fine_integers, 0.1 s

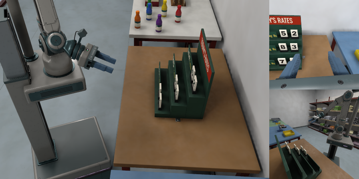R 248 -378 363, 81 -45 -38, -43 -89 13, 60. Base. Camera 38 -1204 1017, 26 69 -68, 94 -35 0
24831,-37780,36256,23103,-4238,15035,5983,0,0,0

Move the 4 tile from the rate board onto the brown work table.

29266,-38908,32794,23540,-4459,14746,5983,0,0,0
